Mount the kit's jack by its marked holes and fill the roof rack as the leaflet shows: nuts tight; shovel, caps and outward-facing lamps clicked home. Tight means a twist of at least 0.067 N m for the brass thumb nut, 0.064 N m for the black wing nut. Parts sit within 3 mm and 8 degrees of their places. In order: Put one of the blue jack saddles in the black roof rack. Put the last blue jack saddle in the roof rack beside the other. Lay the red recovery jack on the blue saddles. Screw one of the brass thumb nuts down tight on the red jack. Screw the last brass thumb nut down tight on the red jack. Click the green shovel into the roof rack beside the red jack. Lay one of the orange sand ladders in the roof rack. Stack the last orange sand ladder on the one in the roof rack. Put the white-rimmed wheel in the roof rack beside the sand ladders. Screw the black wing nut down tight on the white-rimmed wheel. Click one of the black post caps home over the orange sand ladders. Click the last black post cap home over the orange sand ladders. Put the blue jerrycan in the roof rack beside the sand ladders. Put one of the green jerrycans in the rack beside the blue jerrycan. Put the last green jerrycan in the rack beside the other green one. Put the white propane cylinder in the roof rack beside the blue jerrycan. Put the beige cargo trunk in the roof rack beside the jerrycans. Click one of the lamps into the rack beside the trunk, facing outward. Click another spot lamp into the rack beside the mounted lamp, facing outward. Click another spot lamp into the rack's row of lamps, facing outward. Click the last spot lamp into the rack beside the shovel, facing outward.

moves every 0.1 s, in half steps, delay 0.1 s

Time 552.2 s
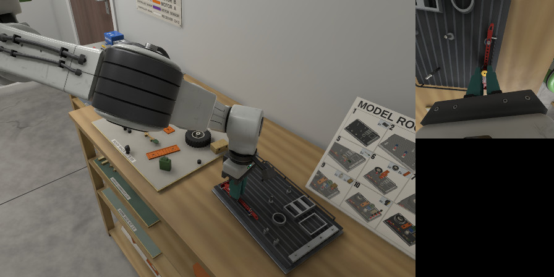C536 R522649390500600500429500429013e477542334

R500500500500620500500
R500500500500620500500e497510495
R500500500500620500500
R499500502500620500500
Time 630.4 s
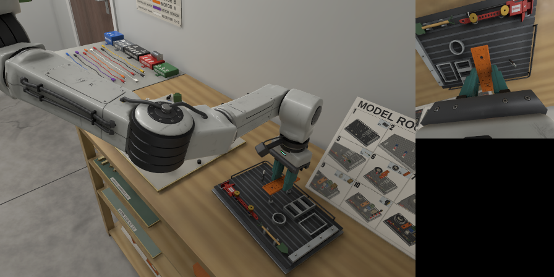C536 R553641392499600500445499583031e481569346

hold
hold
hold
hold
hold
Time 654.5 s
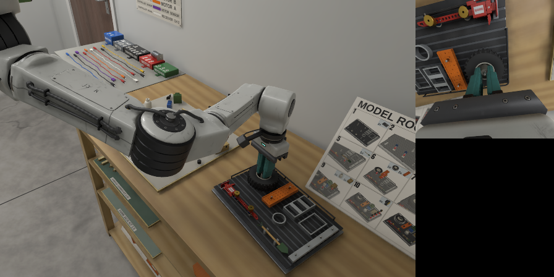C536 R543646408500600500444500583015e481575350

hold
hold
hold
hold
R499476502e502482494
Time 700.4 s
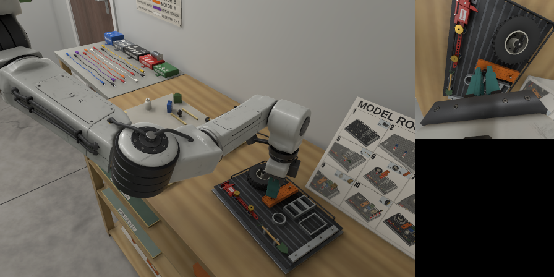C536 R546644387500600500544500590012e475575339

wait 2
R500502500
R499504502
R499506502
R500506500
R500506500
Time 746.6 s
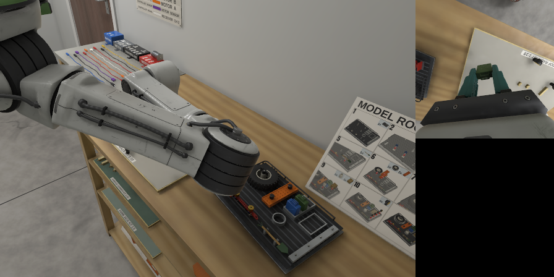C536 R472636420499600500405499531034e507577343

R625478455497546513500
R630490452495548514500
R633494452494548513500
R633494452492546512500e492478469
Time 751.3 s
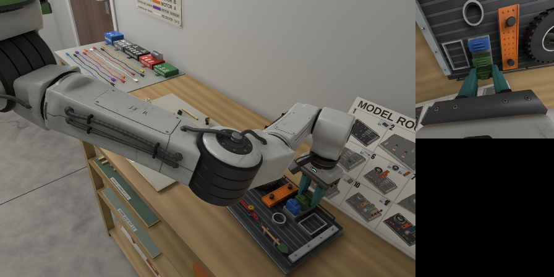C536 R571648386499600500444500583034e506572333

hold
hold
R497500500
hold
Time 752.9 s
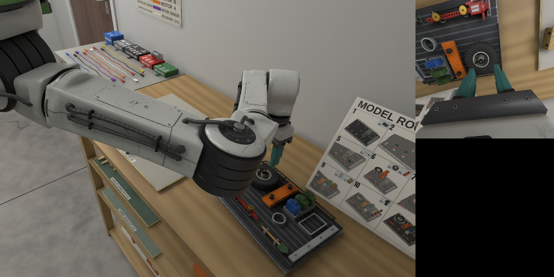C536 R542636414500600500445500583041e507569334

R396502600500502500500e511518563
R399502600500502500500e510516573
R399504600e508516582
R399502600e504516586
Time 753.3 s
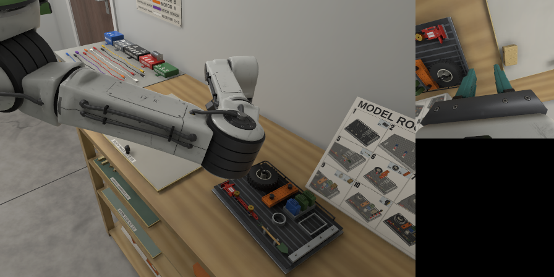C536 R520636435500600500445500584041e509572347

R397502599e500516594
R399502600e495514600
R397502602e488512607
R397502602e482510609
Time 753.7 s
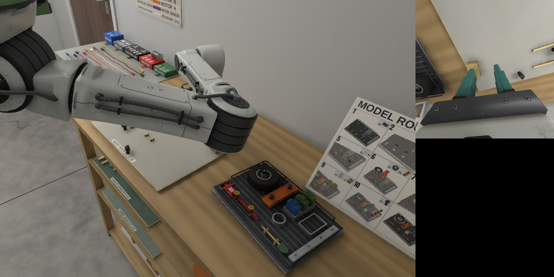C536 R498637455500600500445500584041e509575367

R397502599502502501500e473508612
R399502600e465508613
R399502600e458504612
R397502599e448502614
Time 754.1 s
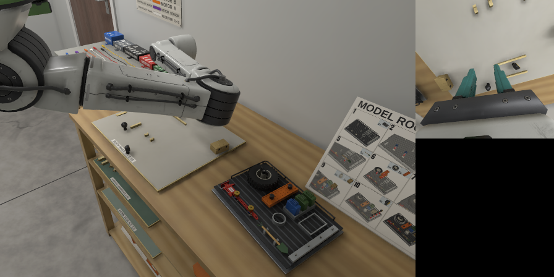C536 R476638476500600500446500584041e503577391

R397500599e439500612
R397502599e429498611
R399502600e421492609
R403502596e414490600
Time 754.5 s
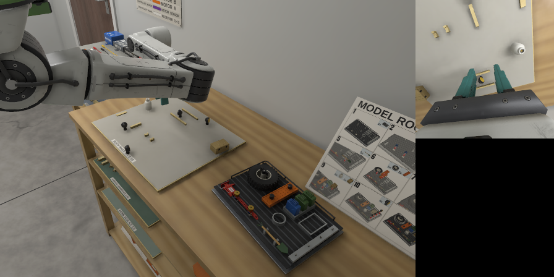C536 R454638497499600499446500584041e490577415

R424502574e428490575
R452504548501502498500e449496546
R479504524
hold
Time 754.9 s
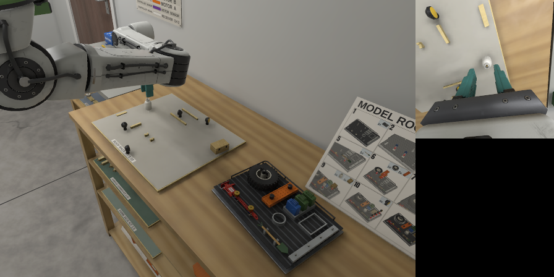C536 R440639510500600499447501585041e474575431

hold
R503498500
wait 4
R503498500
hold
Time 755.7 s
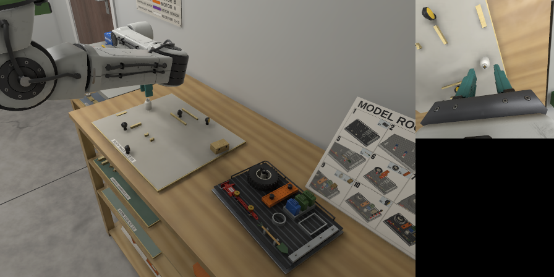C536 R440639511500600500447500585041e473575432

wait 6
R498500499
hold
R498500499
hold
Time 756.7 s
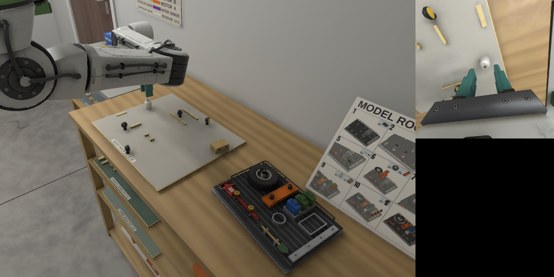C536 R440639510500600500447500585041e473575431

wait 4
R499512502
R499526502
R500538500
R500542500
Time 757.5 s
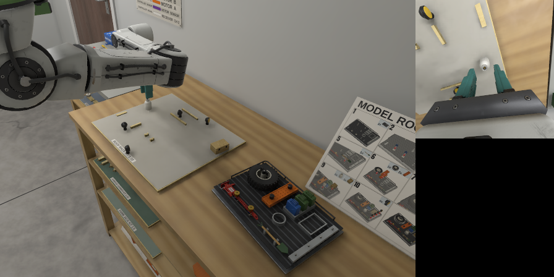C536 R440642511500600500447500585041e473577432

R500540500
R500534500
R500524497
R500514500500500500481
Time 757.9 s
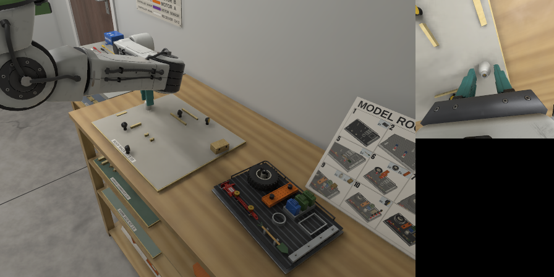C536 R440650511500600500447500585041e470581431

R500508500
Re502494501
hold
hold
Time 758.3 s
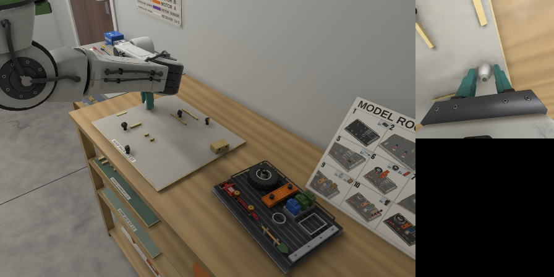C536 R440653511500600500447500585041e470582431

R500500500
hold
hold
R500500500500500500493
R500500500500500500504
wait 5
R500476500
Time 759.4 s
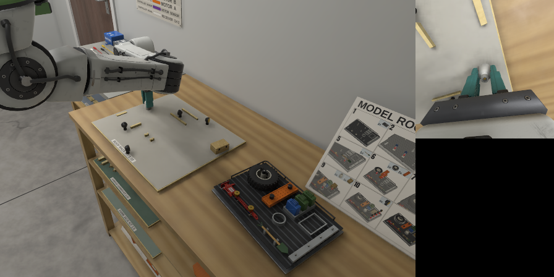C536 R440653511500600500447500585027e470581431

R500452497
R504428495
R509420487
R534432455502498501500e560474459
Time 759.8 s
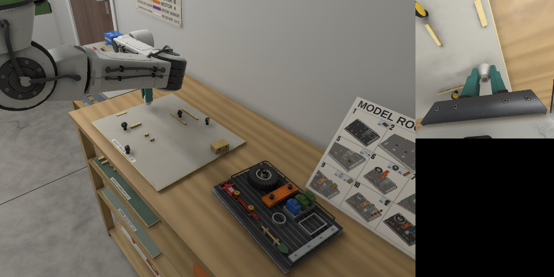C536 R440644510500600500447500585027e473578431

R560456420e584488425
R577478397502500501500e591504399
R581490390502500501500e583514387
R583498387500500503500e574512379
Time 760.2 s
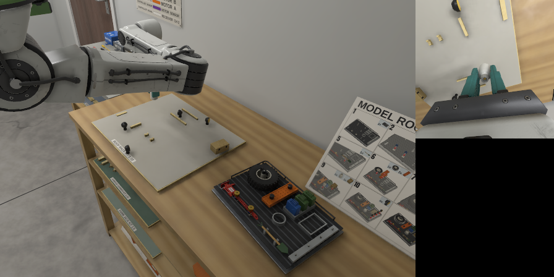C536 R451633496499600502446498584027e488575418

R583500387500500503500e563510377
R583500387e553508373
R583500387502498501500e543506370
R585498388e534502367
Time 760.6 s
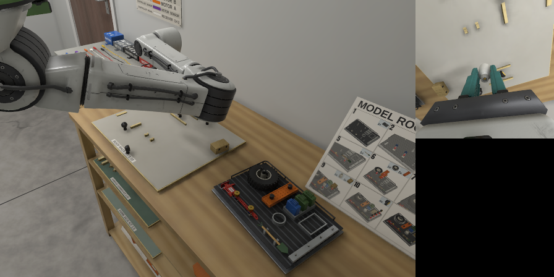C536 R469633473498600503446496584027e502577392

R585498388500500503500e524498367
R583498387500500503500e514494366
R583498387502500501500e504492368
R582498388502500501500e495490373
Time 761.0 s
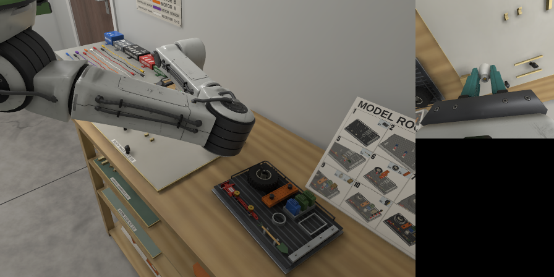C536 R487632450497600505446494584027e508577364

R582498388e486488376
R585498388502498501500e478486385
R585496388502498501500e472488393
R584496390502500501500e468484400
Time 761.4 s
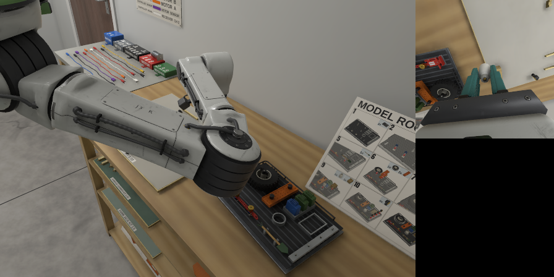C536 R505632427496600506445492583027e506575337

R582496388502500501500e466482409
R582498388502500501500e467480420
R584496390502500501500e466482430
R584496390502500501500e469484444
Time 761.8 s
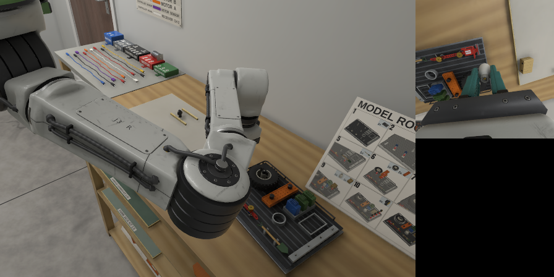C536 R523631404495600508445490583027e499572318

R584498390502500501500e471484451
R582506391502500501500e475486459
R576516399
R552538429500500500500
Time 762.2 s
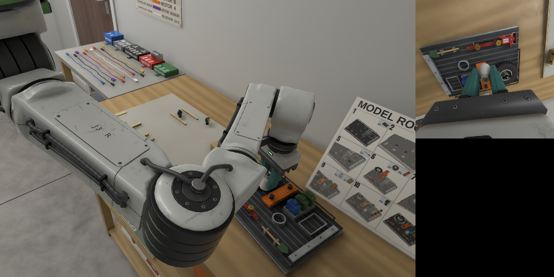C536 R541632381493599510445488583027e494568307

R526558464
R508560488
R501544498
R499524502
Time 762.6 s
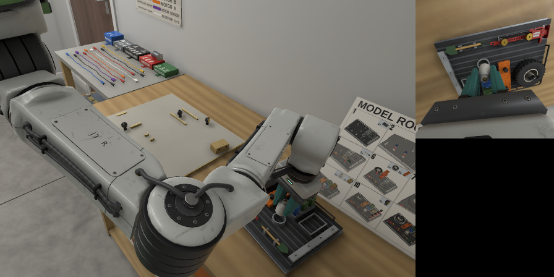C536 R549642371493599510445488583027e491573306

hold
hold
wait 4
R500500500
R500504500
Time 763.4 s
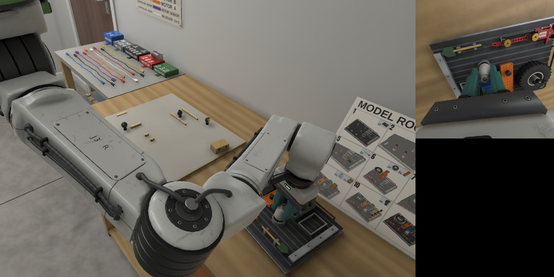C536 R549645371493599510445488583027e491575307

R500506500
R499506502
R500504500
R501504498
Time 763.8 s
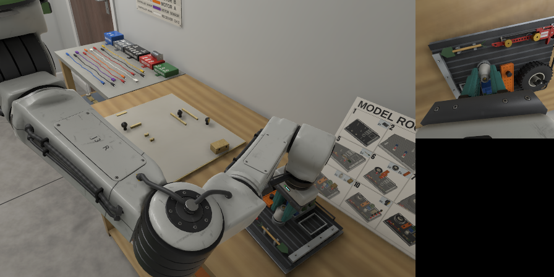C536 R549646372493599510445488583027e491576307

R501502498498500499500
R500500500494500495500e503492500
R499500502491500492500e506486500
R499500502488498492500
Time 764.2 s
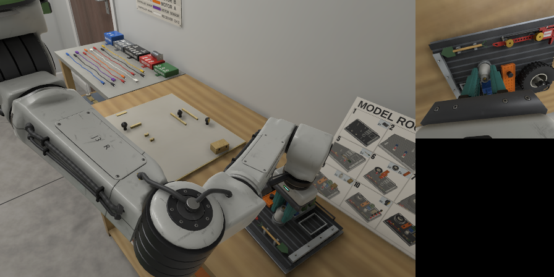C536 R549646371495600507445492583027e491575307

R499502502490500494500
R499502502491500495500
R500504500
R500504500
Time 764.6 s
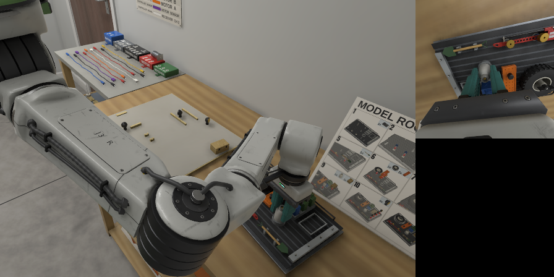C536 R549647372500600500444500583027e493574308

R500506500
R500510500
R500510500
R500506500
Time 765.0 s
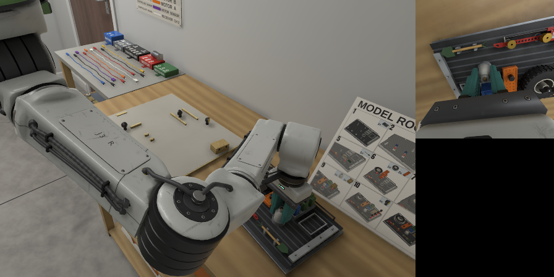C536 R549649372500600500444500583027e493574308

R500502500
hold
hold
R500500500500500500510
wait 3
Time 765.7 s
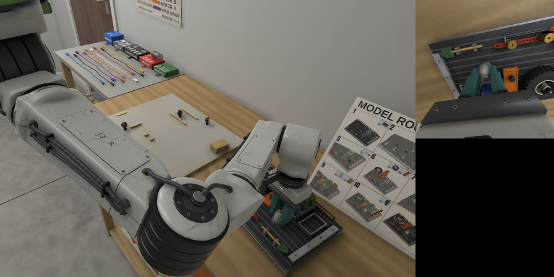C536 R549649372500600500444500583027e493575308

hold
hold
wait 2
R497476500
R496452505500500500515
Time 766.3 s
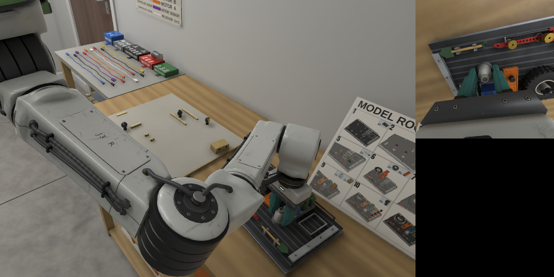C536 R549649372500600500444500583037e493575308

R490434523
R478434550
R460458588e528484532
R448486614e536500556
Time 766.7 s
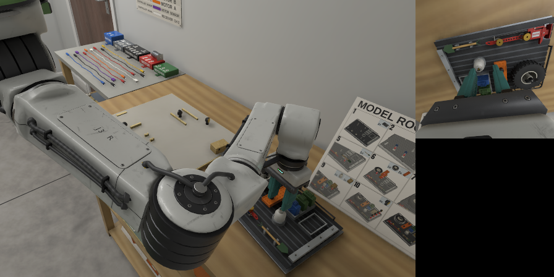C536 R546638377500600500444500583037e494570309

R440502629e539514571
R439506630e538518581
R442506630e537516588
R442506630e533516596
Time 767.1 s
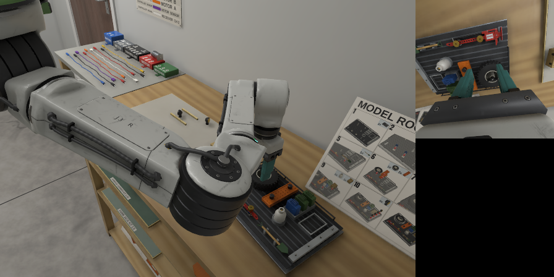C536 R534636402500600500444500583052e502572323

R440504629e529516603
R440504629e524514609
R440508629e517514614
R444512621e509514611
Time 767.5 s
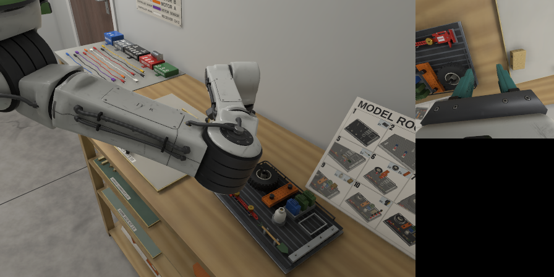C536 R521638429500600500444500583052e508575344

R460518585
R480522544
R494516516
hold
